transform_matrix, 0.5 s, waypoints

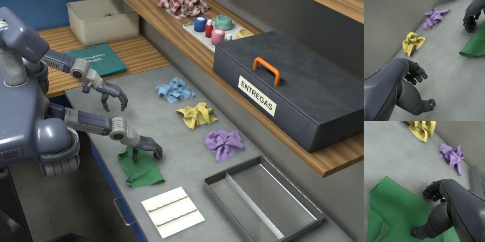R 440 39 14, 1 0 -100, 100 4 1, 76, tips 15 1 124, 21 93 125, 4 91 125, -13 92 122, -27 91 109. L 402 298 103, 8 -3 -100, -93 35 -9, 48, tips 15 -15 124, 21 -78 125, 4 -79 125, -13 -79 121, -28 -80 109. Base. Camera 13 -1054 1126, 37 69 -62, 89 -45 4
right matrix: -0.040 0.999 0.005 0.440 0.999 0.040 -0.004 0.039 -0.004 0.005 -1.000 0.014; gripper: 0.076; thumb: 0.015 0.001 0.124; index: 0.021 0.093 0.125; middle: 0.004 0.091 0.125; ring: -0.013 0.092 0.122; little: -0.027 0.091 0.109
left matrix: -0.351 -0.933 0.083 0.402 -0.936 0.350 -0.032 0.298 0.001 -0.089 -0.996 0.103; gripper: 0.048; thumb: 0.015 -0.015 0.124; index: 0.021 -0.078 0.125; middle: 0.004 -0.079 0.125; ring: -0.013 -0.079 0.121; little: -0.028 -0.080 0.109
base: 0.000 0.000 0.000

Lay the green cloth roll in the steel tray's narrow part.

right matrix: -0.041 0.999 -0.001 0.439 0.999 0.041 -0.004 0.038 -0.004 -0.001 -1.000 0.014; gripper: 0.059; thumb: 0.015 0.008 0.124; index: 0.021 0.081 0.125; middle: 0.004 0.083 0.125; ring: -0.012 0.085 0.122; little: -0.027 0.086 0.110
left little: -0.028 -0.081 0.109
